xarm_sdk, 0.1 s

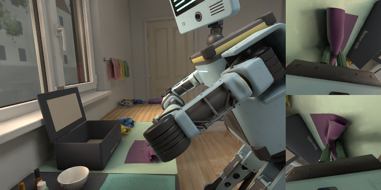R 406 -43 36, 62 26 -74, -77 -1 -64, 18. L 405 20 35, 63 -17 -76, 77 -1 64, 21. Base. Camera 332 792 389, 13 -98 -14, -99 -13 -5
right.set_servo_cartesian([406.3, -42.6, 36.1, -139.0, 11.2, -79.7])
right.set_gripper_position(142)
left.set_servo_cartesian([404.8, 20.1, 35.3, 139.9, 7.3, 83.2])
left.set_gripper_position(161)
base.move(0.0, 0.0, 0.0)

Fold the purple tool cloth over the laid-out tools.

right.set_servo_cartesian([407.9, -42.4, 36.4, -139.6, 11.6, -80.2])
right.set_gripper_position(118)
left.set_servo_cartesian([404.6, 20.1, 35.4, 141.0, 7.5, 83.2])
left.set_gripper_position(131)
